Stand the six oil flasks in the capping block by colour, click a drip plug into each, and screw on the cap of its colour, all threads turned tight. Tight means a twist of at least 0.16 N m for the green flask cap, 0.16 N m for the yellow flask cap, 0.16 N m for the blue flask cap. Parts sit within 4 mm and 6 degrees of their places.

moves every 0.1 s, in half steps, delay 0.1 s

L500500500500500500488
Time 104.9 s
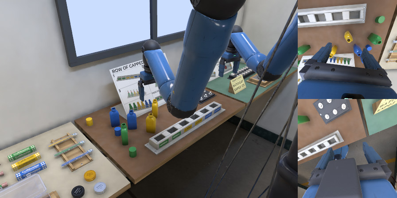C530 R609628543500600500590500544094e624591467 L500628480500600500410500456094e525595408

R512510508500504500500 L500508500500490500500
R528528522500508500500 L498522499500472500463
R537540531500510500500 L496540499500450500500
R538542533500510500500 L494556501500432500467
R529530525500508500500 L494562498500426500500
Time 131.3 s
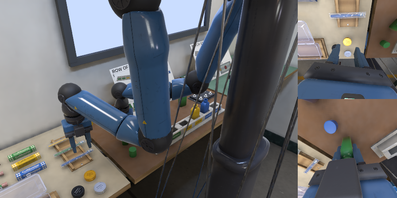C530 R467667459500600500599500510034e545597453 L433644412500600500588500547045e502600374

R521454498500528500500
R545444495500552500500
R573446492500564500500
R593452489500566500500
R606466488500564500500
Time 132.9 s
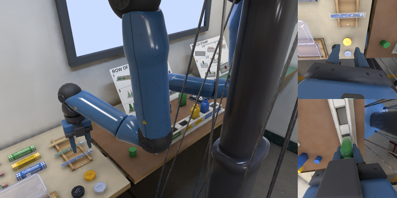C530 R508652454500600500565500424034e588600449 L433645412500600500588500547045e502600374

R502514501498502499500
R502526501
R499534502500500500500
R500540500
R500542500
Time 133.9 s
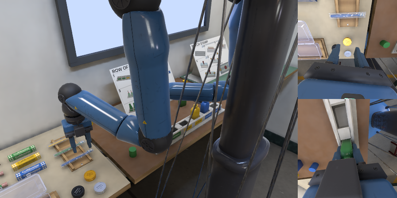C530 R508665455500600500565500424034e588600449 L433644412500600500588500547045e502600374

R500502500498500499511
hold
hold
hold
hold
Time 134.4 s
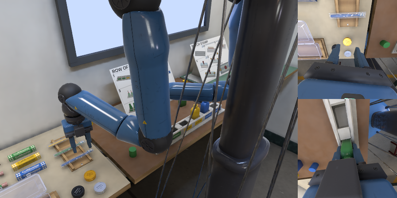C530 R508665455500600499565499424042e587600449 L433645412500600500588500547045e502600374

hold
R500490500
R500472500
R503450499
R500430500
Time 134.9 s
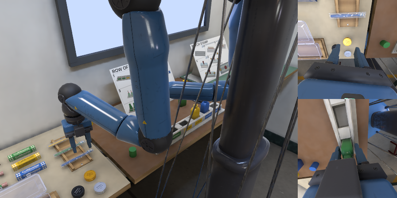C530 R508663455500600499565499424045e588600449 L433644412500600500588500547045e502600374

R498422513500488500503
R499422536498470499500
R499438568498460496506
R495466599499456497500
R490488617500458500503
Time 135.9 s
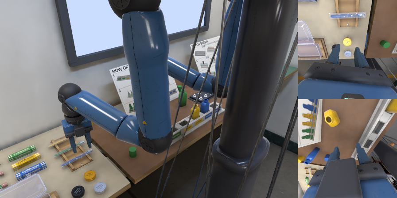C530 R505644495500600498595499468054e570601452 L433645412500600500588500547045e502600374

R497518588503480499500
R499512558503486499500
R500506532
R501502513502498501500
hold
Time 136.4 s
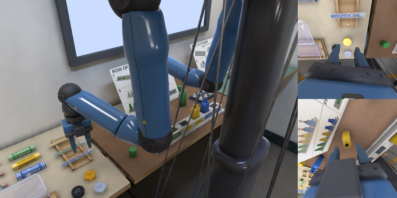C530 R505648515501600499599499483054e562600461 L433645412500600500588500547045e502600374

hold
hold
hold
R500510500500496500500
R498524499500492500495
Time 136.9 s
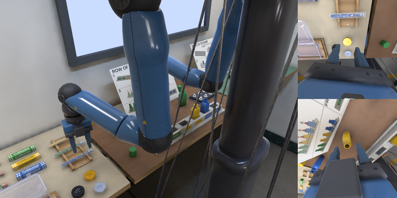C530 R505648515500600500599500484054e562600461 L433645412500600500588500547045e502600374

R498544499500492500500
R498562499500494500491
R500566500
R500558500
R500540500
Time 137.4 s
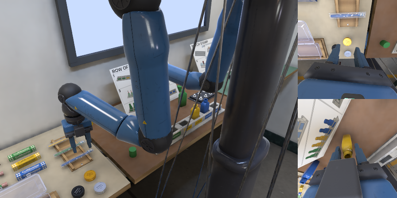C530 R504663515500600499599499489045e562600461 L433644412500600500588500547045e502600374

R500522500
hold
hold
R500500500503500499479
hold
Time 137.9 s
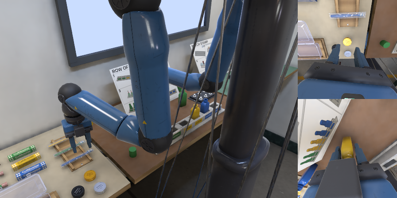C530 R504667515500600500599500489045e562600461 L433644412500600500588500547045e502600374

R500500500500500500500
hold
hold
hold
hold
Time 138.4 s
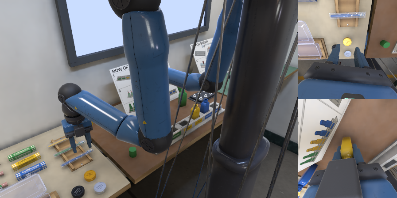C530 R504667515500600500599500489034e562600461 L433645412500600500588500547045e502600374

hold
R500484500
R505468496500504500500
R527452475500526500500
R553444452500550500500
R572448435500554500500
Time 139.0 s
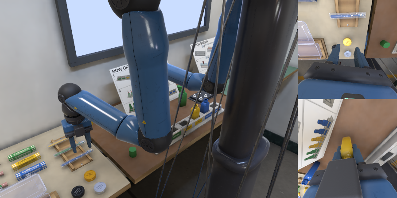C530 R510658510500600500595500470034e568601455 L432645412500600500588500547045e502600374

R583458426500550500500
R586470421498546499500
R586480421498544499500
R580496426498538499500
R569508436500532500500
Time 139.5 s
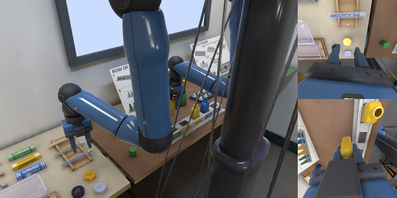C530 R533651489500600500574500433034e590598434 L433644412500600500588500547045e502600374

R549510454500524500500
R531506473500514500500
R515504489
hold
hold
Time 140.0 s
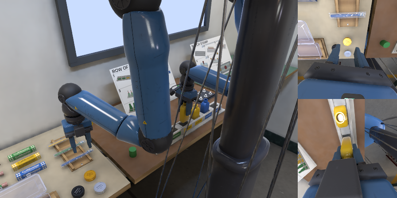C530 R541652482500600500565500424034e597594426 L433644412500600500588500547045e502600374

hold
hold
hold
R499506497
R499514497
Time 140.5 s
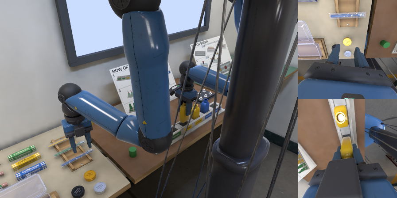C530 R540653482500600500566500425034e597594426 L433644412500600500588500547045e502600374

R501524498
R501534498500502500500
R501540498
R501542498
R500532500
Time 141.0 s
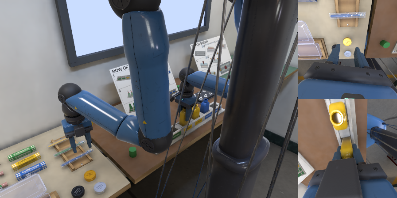C530 R541662482500600500565500424034e598594426 L433644412500600500588500547045e502600374

R500518500
hold
hold
R501500498500500500511
hold
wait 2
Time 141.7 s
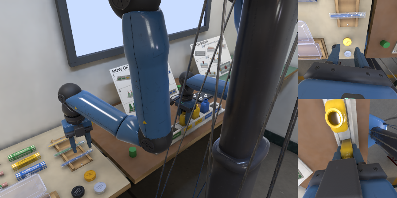C530 R541665482500600500565500424034e597595427 L433645412500600500588500547045e502600374

hold
hold
R499496502
R499482502
R497462501
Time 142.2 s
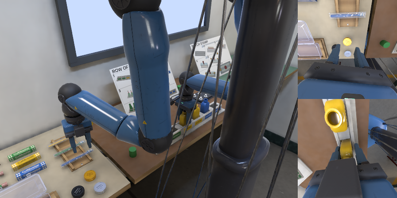C530 R541664482500600500565500424045e597595427 L433644412500600500588500547045e502600374

R498438499
R501422503500500500503
R505420525498502499500
R506426555499504497506
R507448588499506497500
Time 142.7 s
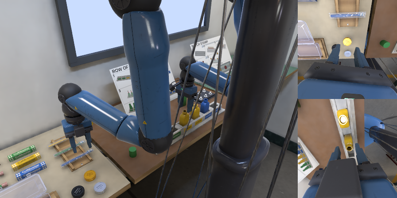C530 R541646486500600500564500423051e596595426 L433644412500600500588500547045e502600374

R508472612500508500503
R508490625500510500500
R510500626501510498500
R513508626503510499500
R514514621502510501500
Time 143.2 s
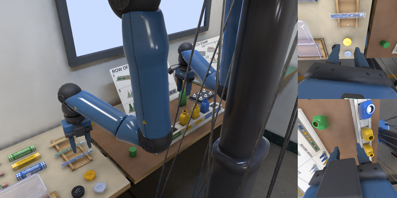C530 R544641520500600500557500418054e574601448 L433645412500600500588500547045e502600374

R514522610502510501500
R513526597501510498500
R510524570501508498500
R508518542501506498500
R505510518
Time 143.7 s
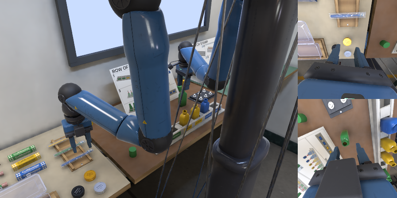C530 R547647542500600500550500414054e569600465 L433645412500600500588500547045e502600374

hold
hold
hold
hold
hold
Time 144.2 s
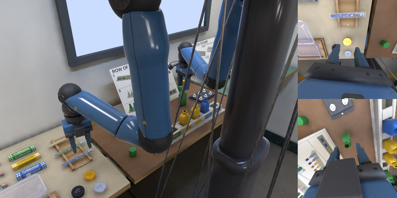C530 R547648543501600500550500413054e568599467 L433644412500600500588500547045e502600374

R500510500
R500522500500500500495
R500544500
R500562500499500502491
R500568500
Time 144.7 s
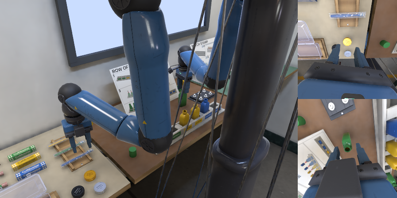C530 R547655543501600500550500413052e568599467 L433644412500600500588500547045e502600374

R500560500
R500540500
R500522500
hold
hold
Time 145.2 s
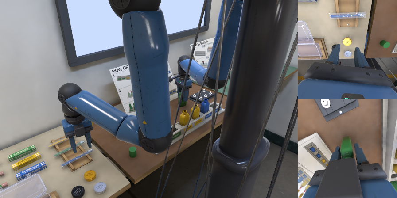C530 R547667543500600499550499413045e568599467 L433644412500600500588500547045e502600374

R500498500502500501479
R500500500
hold
hold
hold
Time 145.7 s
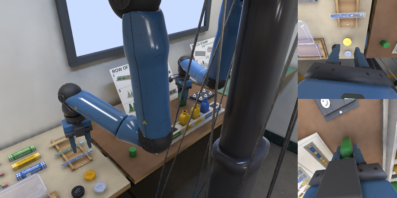C530 R547667543499600500550500413034e568599467 L433644412500600500588500547045e502600374

hold
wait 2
R500484500
R496468492500498500500
R476458457500492500500
R455454420499486502500
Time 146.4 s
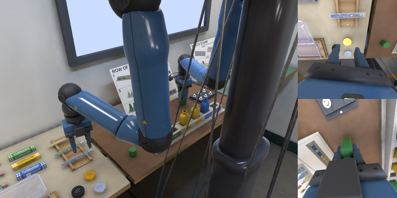C530 R546664543499600500550500413034e569600466 L433645412500600500588500547045e502600374

R446458399501486503500
R443466393501488503500
R444472391498488503500
R444476391498490503500
R448480389499492502500
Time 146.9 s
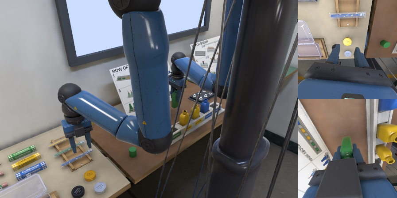C530 R531653514498600501561502421034e577601445 L433645412500600500588500547045e502600374

R455484386499492502500
R463488382499492502500
R474494380497494501500
R495504387497498498500
R512514401498500496500
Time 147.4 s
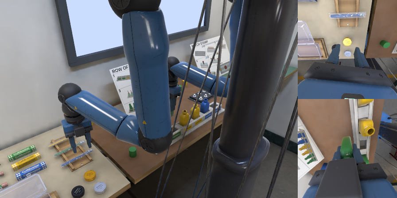C530 R521650482498600500566502425034e592598440 L433645412500600500588500547045e502600374

R519514430499502497500
R517510458
R508506481
R502502494498500499500
hold
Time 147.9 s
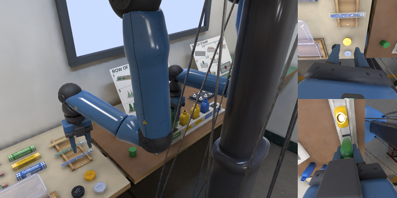C530 R525652468500600500566500424034e599597440 L433644412500600500588500547045e502600374

hold
hold
hold
R500506500
R500516500
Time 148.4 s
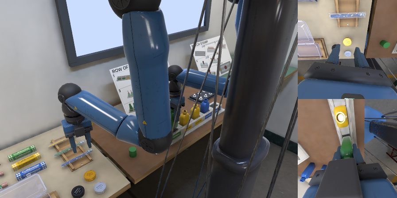C530 R524653468500600500566500425034e599597440 L433644412500600500588500547045e502600374

R500526500
R500534500
R500540500
R501542498
R500532500
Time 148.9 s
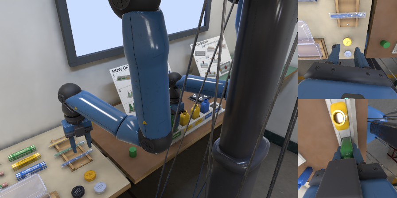C530 R524663468500600500566500425034e599597441 L433645412500600500588500547045e502600374

R500518500
hold
hold
R501502498500502500511
hold
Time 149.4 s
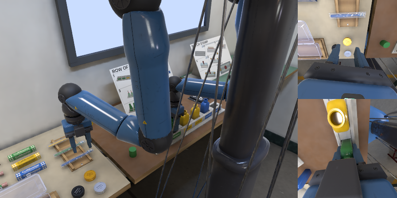C530 R524665468500600500565500424034e599597441 L433644412500600500588500547045e502600374

hold
R500502500
R500496500
R500480500
R502460501
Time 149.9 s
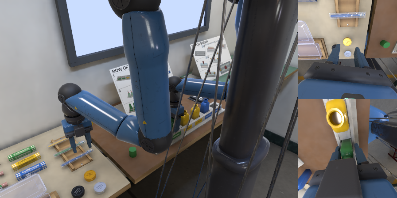C530 R524665468500600500565500424045e599597441 L433645412500600500588500547045e502600374

R500436500
R494420501500500500503
R472416510499508497500
R444424522499516497506
R410448535498518499500
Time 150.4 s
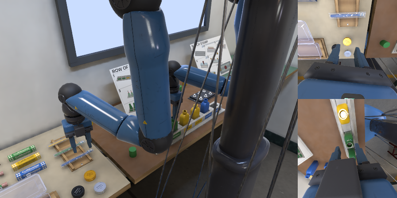C530 R520645470500600500562500421051e596598442 L433644412500600500588500547045e502600374

R389472545500516500500
R379488548503516499500
R381496546502514501503
R383502546502512501500
R383508546502512501500
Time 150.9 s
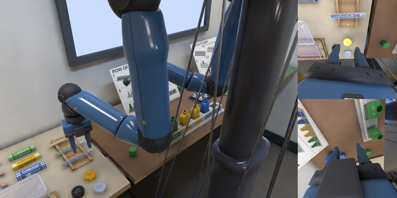C530 R486640483501600500548500412054e559600456 L433645412500600500588500547045e502600374

R380512544502512501500
R381518542501510503500
R390524536501508503500
R404526531
R433520519499502502500
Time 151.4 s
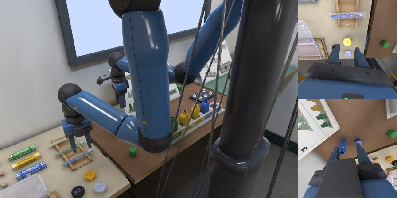C530 R456646494501600500541500409054e531589466 L433645412500600500588500547045e502600374

R459514510
R483508503
hold
hold
R500500500
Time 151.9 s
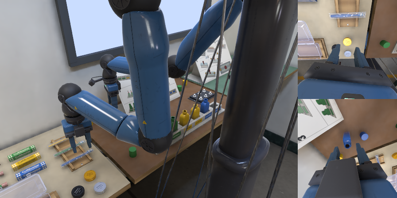C530 R450648495500600500540500409054e525585468 L433644412500600500588500547045e502600374

hold
hold
hold
hold
R500510500
